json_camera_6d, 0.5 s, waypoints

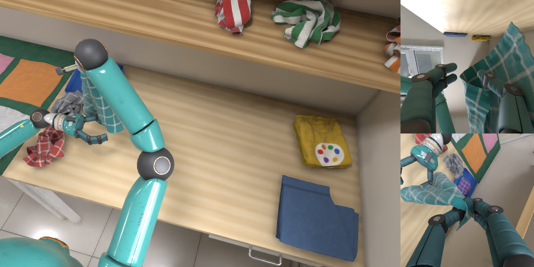R -345 -199 851, -41 -9 91, -37 -89 -25, 0, tips 0 -3 145, 12 0 146, -12 3 148. L -351 -10 1035, 98 19 6, 13 -84 53, 38, tips 0 28 145, 12 -27 146, -12 -27 147. Base. Camera 1842, 6 -53 -84
{"right": {"position": [-0.345, -0.199, 0.851], "rotation": [-0.832, 0.441, -0.338, -0.371, -0.893, -0.254], "gripper": 0.000, "thumb": [0.000, -0.003, 0.145], "index": [0.012, 0.000, 0.146], "middle": [-0.012, 0.003, 0.148]}, "left": {"position": [-0.351, -0.010, 1.035], "rotation": [-0.148, 0.514, 0.845, 0.129, -0.837, 0.532], "gripper": 0.038, "thumb": [0.000, 0.028, 0.145], "index": [0.012, -0.027, 0.146], "middle": [-0.012, -0.027, 0.147]}, "base": [0.000, 0.000, 0.000]}

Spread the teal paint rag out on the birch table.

{"right": {"position": [-0.345, -0.199, 0.851], "rotation": [-0.831, 0.442, -0.338, -0.372, -0.893, -0.255], "gripper": 0.000, "thumb": [0.000, 0.025, 0.125], "index": [0.012, -0.021, 0.132], "middle": [-0.012, -0.023, 0.132]}, "left": {"position": [-0.351, -0.010, 1.036], "rotation": [-0.148, 0.514, 0.845, 0.128, -0.837, 0.532], "gripper": 0.038, "thumb": [0.000, 0.028, 0.145], "index": [0.012, -0.027, 0.146], "middle": [-0.012, -0.026, 0.146]}, "base": [0.000, 0.000, 0.000]}
